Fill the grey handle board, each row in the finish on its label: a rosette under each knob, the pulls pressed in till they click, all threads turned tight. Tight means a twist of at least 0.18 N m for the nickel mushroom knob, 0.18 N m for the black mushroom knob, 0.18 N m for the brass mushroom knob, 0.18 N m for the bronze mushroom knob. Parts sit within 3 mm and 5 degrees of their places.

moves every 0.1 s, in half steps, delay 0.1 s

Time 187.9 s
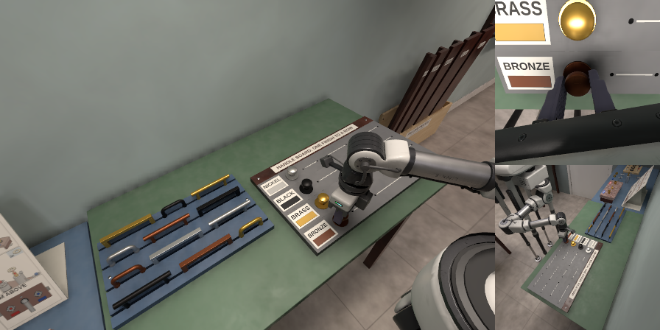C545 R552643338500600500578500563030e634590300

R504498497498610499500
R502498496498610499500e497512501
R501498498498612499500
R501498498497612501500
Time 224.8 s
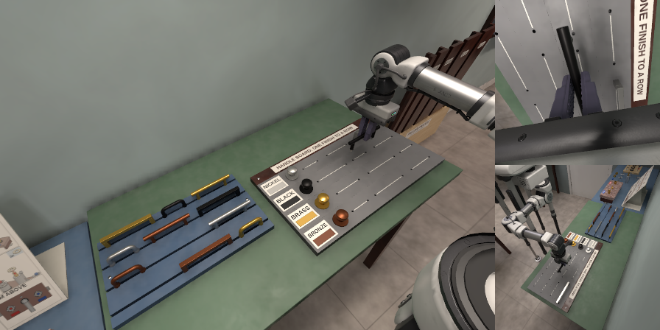C545 R584624397501600501448500585011e624576316

R586508559
R585518558
R570540551
R552556539
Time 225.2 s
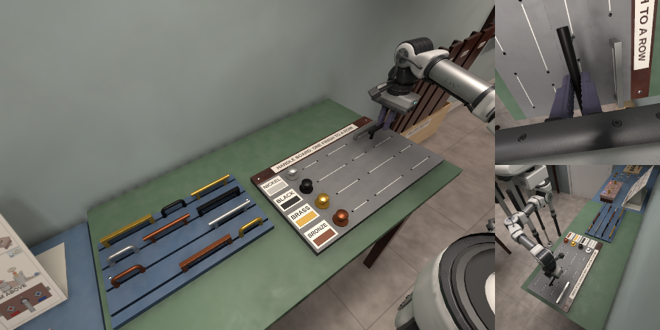C545 R603626409500600501447499585011e621577320

R527554521
R509540509
R499522502
R497508501
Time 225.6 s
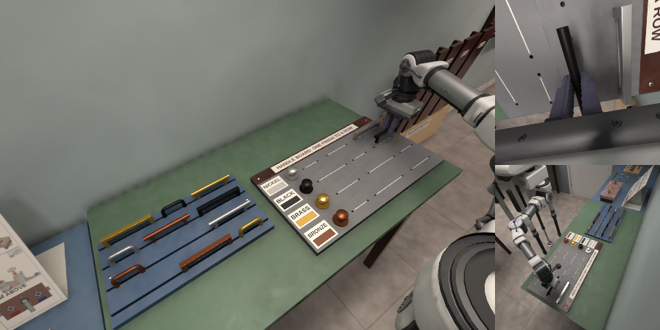C545 R611636414501600501447499585011e618581323

hold
hold
R500500500500502500500
R503504504
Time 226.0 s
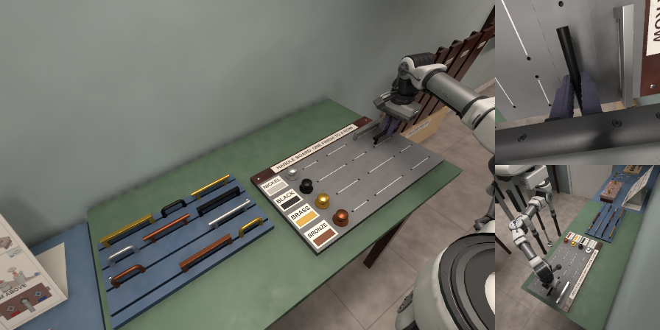C545 R611638414501600501447499585011e618582323

R504508505502502501500
R504510502
R502510501
R500510500
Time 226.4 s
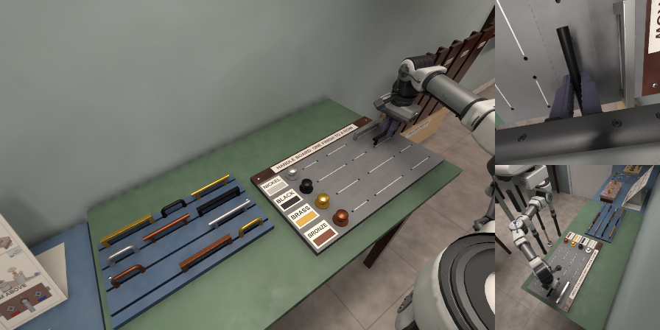C545 R612639415500600502448498586011e618583323

R500510500
R500510500
R500510500
R500510500
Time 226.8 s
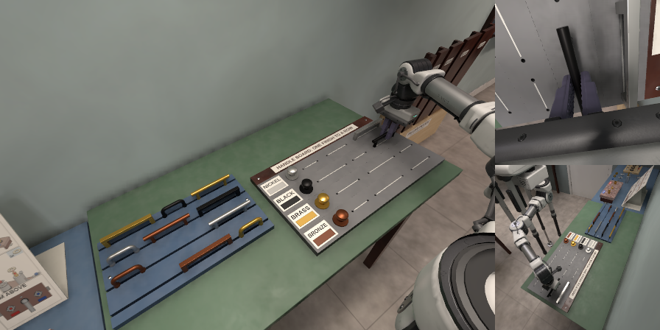C545 R612642415500600502448498585011e618584323

R498512499
R498516499
R498520499
R497524501
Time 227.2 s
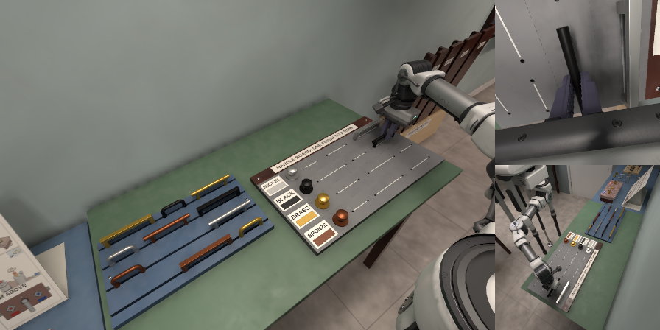C545 R612642415500600503448498585011e618584323

R497528501
R499502502
hold
hold
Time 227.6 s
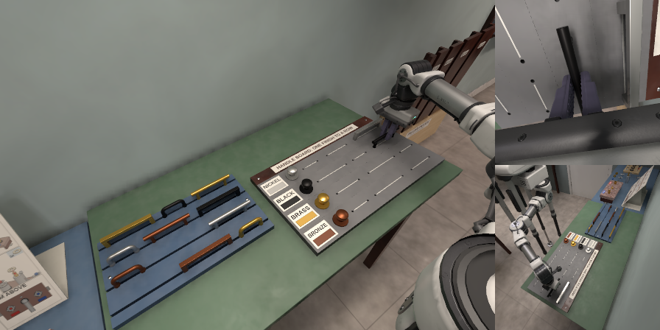C545 R612642415501600502448498585011e618584323

hold
hold
hold
R499500502
R499498502500500500516
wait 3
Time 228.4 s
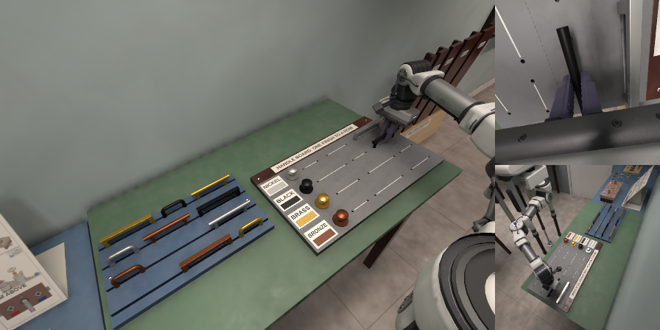C545 R612642415501600502448499585011e618584323

hold
hold
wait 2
R498482499
R494462494500500500503
